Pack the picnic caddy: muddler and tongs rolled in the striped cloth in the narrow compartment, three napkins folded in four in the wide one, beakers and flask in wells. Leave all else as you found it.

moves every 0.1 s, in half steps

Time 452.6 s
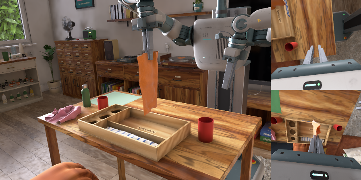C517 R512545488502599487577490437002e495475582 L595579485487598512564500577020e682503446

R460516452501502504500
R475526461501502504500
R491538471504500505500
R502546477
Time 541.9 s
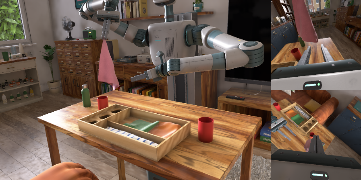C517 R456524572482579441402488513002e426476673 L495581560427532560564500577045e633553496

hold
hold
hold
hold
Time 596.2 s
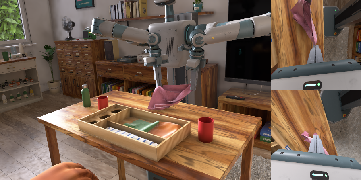C517 R528594559507600494595495532002e456506592 L569592530498598521558484580002e662521506

R467424507499510496500 L459430495492540512500e403428464
R462426508499510496500 L456434497490538510500
R456430510499510496500 L450436499490536510500
R451434512499510496500e405464612 L444438505492534509500
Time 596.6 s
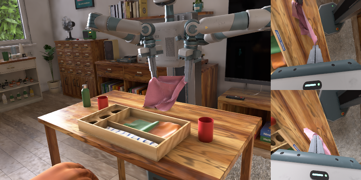C517 R522581560509599492596493526002e450499599 L562580530496599517575492566002e656515504

R446438516499512496500 L441440507493532511500
R443440516500512497500 L438442510495530509500
R440440516500512497500 L436444511493530511500
R439442517500510497500 L435444512492528509500e366416478
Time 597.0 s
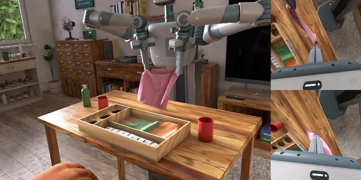C517 R512571563511599491598491520002e442493610 L552570532493599514586499552002e647509501

R439442517500512497500 L436446511492528509500e365416484
R439442517500512497500 L435444512494528508500
R439442517500512497500 L436446514494528508500
R437448518500512497500e420500633 L435450515494526508500
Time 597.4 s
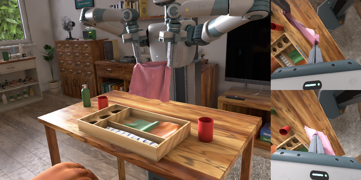C517 R502561566513599490598489514002e436490620 L541561535491599511593504537002e637501500

R435454522500512497500e423504636 L434456518494524508500
R432464528500514497500e424510640 L431464523495520507500
R430474532500514497500 L428474529498516504500
R426482535500516497500 L426482533500512503500
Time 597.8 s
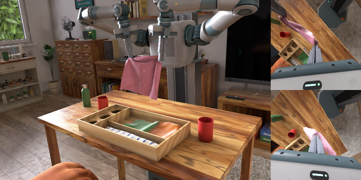C517 R491554571514598488599487506002e430488632 L529554539489599509596508525002e625495500

R424486537503516497500 L426488535501512504500e341442514
R424488537503516497500 L426490535501510504500
R424488537503516497500 L425488538501510504500
R424488537502516499500e443540651 L425488538500510503500
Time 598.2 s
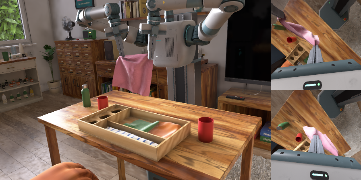C517 R478552577515598488599485498002e423490645 L516552545488599510598510520002e611491500

R422488538502516499500e449542648 L425488538500510503500
R424488540502516499500e455542646 L424490537500510503500
R424490540503516497500e459546642 L424490537501508504500
R425490538503516497500e464548641 L427490537501508504500
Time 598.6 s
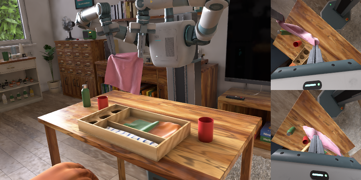C517 R465550584515598487598483489002e419492658 L503550552488599510598511514002e596488502

R424492540503516497500e468550638 L427492537501508504500
R425492541503518497500e473550637 L428494539
R425496544503518497500e476554634 L428496541500506503500
R428500544503518497500e480554633 L429498546500504503500
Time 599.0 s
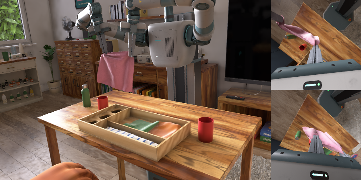C517 R452548591517598487596481479002e417496670 L491549559487598511599512511002e583486506

R427502547502516499500e484556632 L430500547501502504500
R430502547502518499500e489554628 L432502546
R429502549503518497500 L433504545
R430502547503518497500 L433504545
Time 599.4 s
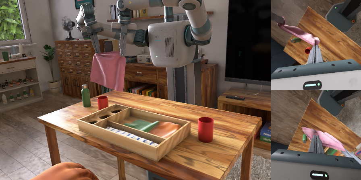C517 R440549599517597486593479470002e415500682 L478549567486598512599513510002e571485511

R429504549503516497500 L432504546501500502500e361490583
R429504548503518497500 L430504544503500503500e365492588
R430504547503518497500 L435504543
R436504542503516497500 L441504538
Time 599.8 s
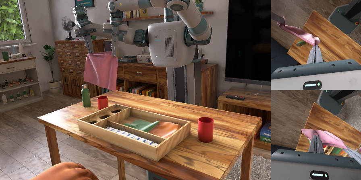C517 R428549608519597485589477461002e415504692 L466549576485598513599514510002e559484518

R446502535502514499500 L451502532500500503500
R462502523 L467502520
R475500513501506502500 L482502510
L496500501
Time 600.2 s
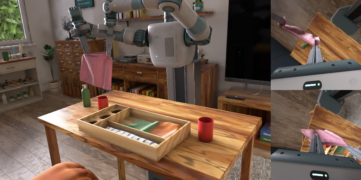C517 R421550613520597484587475456002e415507698 L459550581484598513598515510002e552485522

hold
hold
hold
R500500497501502502500
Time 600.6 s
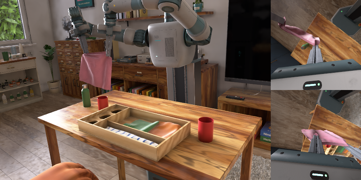C517 R420550613519597484586476456002e415507698 L458550581484598513598515510002e551485522

hold
hold
hold
hold
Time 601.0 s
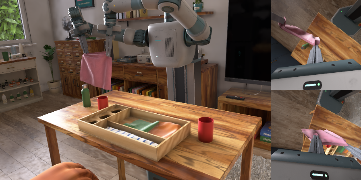C517 R420550613519597485586476456002e415507698 L458550581484598513598515510002e551485522

hold
hold
hold
hold
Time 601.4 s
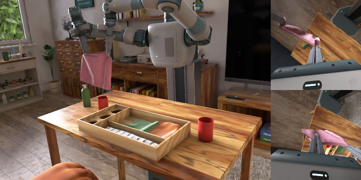C517 R420550613519597485586476456002e415507698 L458550581484598513598515510002e551485522

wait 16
R502502493 L507502489
R502506490 L506504485500502500500
R502516483503500500500 L502510475498506501500
R501528473e499526524 L501514463498510501500
R502540462504500499500e496526511 L498520450497514503500
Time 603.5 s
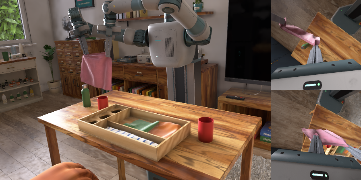C517 R420551612520597485586476456002e415507696 L458551579483598513598516508002e551486521

R502550455e495528507 L496526441497516503500
R502556452504498499500 L495528437496518501500
R502558449 L493530435496518501500e440526534
R502558449504498499500 L493530435496520501500e441526533
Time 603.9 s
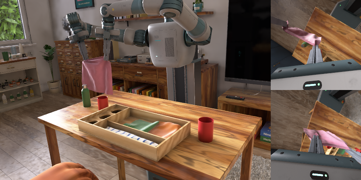C517 R420560605521597487586475456002e414508690 L456555571484598514599517498002e552491518

R503558451504498499500 L495530437495520504500
R506558454504498499500 L501532442495520504500
R511556460503498500500 L508534450495520504500
R518556472503498500500 L522536467495520504500
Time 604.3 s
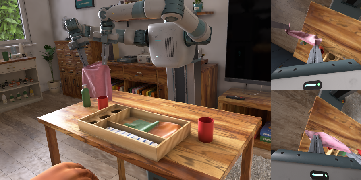C517 R421569598523597489587475457002e412511683 L454560563484598514597518487002e553496515

R527552486503498500500 L534538482495522504500
R534550498503498500500 L548540499495522504500
R539548507503496500500 L556542508496524501500e462512521
R540550511 L558544517496522501500e462510521
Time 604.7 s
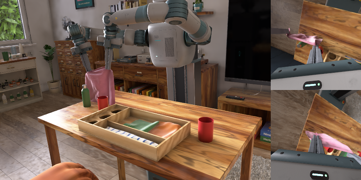C517 R426577596524597490587474459002e412514682 L460566563483598513595520475002e556500511

R540550517501496502500 L556546521498522501500e461508522
R535550520 L554548525498520501500e457514523
R533550525501498502500 L551550528501518502500e454518523
R532548526501498502500 L548550530501518502500
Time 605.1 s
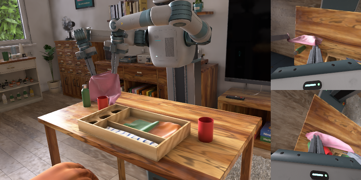C517 R432584600524597491588474461003e411517684 L467574568483597514591521464002e560503509

R531548529501498502500 L548550533501516502500
R531550529501498502500e504536571 L548550533501516502500
R530550530501498502500e507530575 L548550533501516502500
R529548528500498503500 L546550534501516502500
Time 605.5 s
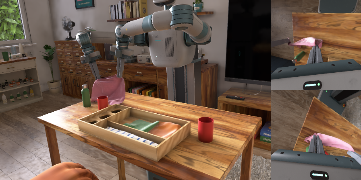C517 R437591605525596491589474463003e411520688 L474582575482597517587523457002e561507507

R527548530500498503500 L546554534503516500500
R529546528 L546552534503516500500e439520530
R527546530501498504500 L546554534503516500500
R528546531 L546554534503516500500
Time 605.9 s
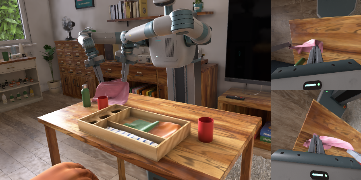C517 R441599610525596490590473464003e412523693 L479590581483596520583525450002e560512506

R525546531501498504500 L545554536504516499500
R525546531500498503500 L545554536504516499500
R525546531 L545554536504516499500
R527544532 L546556534503514500500
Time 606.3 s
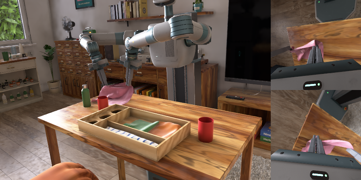C517 R445606615524597490590474466000e412526697 L486598588484596524578527444002e559518505

R531542531498498501500 L542554535504512502500
R532532526497498503500 L534548532503508503500
L522532521501506502500
R512510505
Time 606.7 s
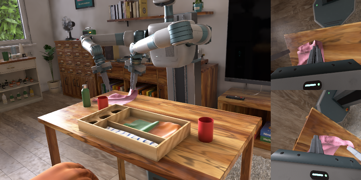C517 R449611620522597489591475467000e413529701 L491606594485595526575528440002e558523505

hold
hold
hold
R506500501500500500534 L505500503500498500500
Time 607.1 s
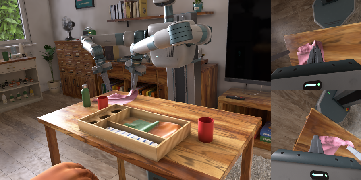C517 R449612620522597489591475467000e413530701 L492606594485595526574528440002e558524505

R507500499500500503500 L505500503500496500500
R512500498 L504500502502490499500
R515500493501500504500 L503502497506484498500
R520500489502498506500 L503502495507474496500
